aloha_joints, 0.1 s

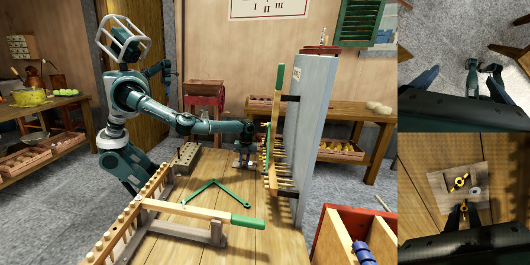R joints 62 40 -56 44 -115 85 123, 574 -435 24, 0 0 -100, 84 -54 0, 20. L joints 92 74 -65 133 110 -109 63, 298 280 278, 0 0 -100, 0 -100 0, 110. Torso joints 336. Base. Camera 93 -1266 571, 26 89 -37, 96 -28 -1
[1.613, 1.290, -1.143, 2.326, 1.916, -1.898, 1.098, 1.00, 1.090, 0.691, -0.984, 0.772, -2.012, 1.490, 2.138, 0.18, 0.336, 0.000, 0.000, 0.000]

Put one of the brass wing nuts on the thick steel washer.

[1.613, 1.290, -1.143, 2.326, 1.916, -1.898, 1.099, 1.00, 1.090, 0.690, -0.984, 0.771, -2.012, 1.489, 2.138, 0.00, 0.336, 0.000, 0.000, 0.000]
